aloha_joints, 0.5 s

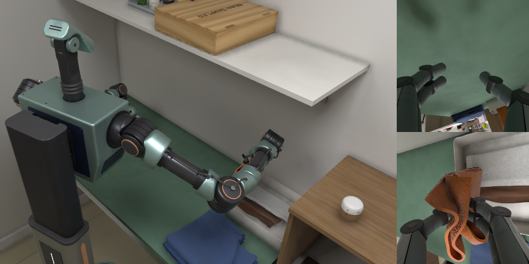R joints 8 62 88 84 -83 106, 496 -473 208, 25 36 -90, -24 -87 -42, 8, tips 0 -20 145, 12 6 147, -12 5 147. L joints 39 7 53 36 -99 134, 584 186 82, -11 -50 -86, 73 -62 27, 51, tips 0 34 145, 12 -33 147, -12 -34 147. Torso joints 769. Base. Camera -685 -837 1243, 72 38 -58, 49 -87 4
[0.672, 0.125, 0.917, 0.621, -1.732, 2.342, 0.40, 0.000, 0.034, 0.145, 0.012, -0.033, 0.147, -0.012, -0.034, 0.147, 0.138, 1.089, 1.538, 1.468, -1.442, 1.843, 0.07, 0.000, -0.020, 0.145, 0.012, 0.006, 0.147, -0.012, 0.005, 0.147, 0.769, 0.000, 0.000, 0.000]

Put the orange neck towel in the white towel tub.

[0.672, 0.125, 0.917, 0.622, -1.731, 2.342, 0.41, 0.000, 0.034, 0.145, 0.012, -0.033, 0.147, -0.012, -0.034, 0.147, 0.151, 1.037, 1.470, 1.428, -1.447, 1.770, 0.00, 0.000, -0.001, 0.137, 0.012, -0.010, 0.139, -0.012, -0.010, 0.139, 0.769, 0.000, 0.000, 0.000]
